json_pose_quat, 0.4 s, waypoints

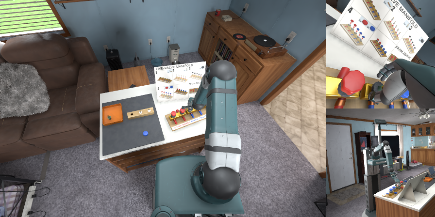R 599 -38 879, 0 0 -100, 99 -11 0, 44, tips 18 16 125, 24 75 125, 6 75 125. Base. Head 0 56. Camera 11 175 1744, 56 0 -83, 0 -100 0
{"arm": {"position": [0.599, -0.038, 0.879], "rotation": [0.002, -0.744, -0.668, 0.000], "gripper": 0.044, "thumb": [0.018, 0.016, 0.125], "index": [0.024, 0.075, 0.125], "middle": [0.006, 0.075, 0.125]}, "base": [0.000, 0.000, 0.000], "head": [-0.001, 0.980]}

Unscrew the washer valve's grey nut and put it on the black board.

{"arm": {"position": [0.576, -0.062, 0.879], "rotation": [0.002, -0.759, -0.652, 0.000], "gripper": 0.042, "thumb": [0.015, 0.019, 0.124], "middle": [0.007, 0.075, 0.125]}, "base": [0.000, 0.000, -0.001], "head": [-0.004, 0.980]}
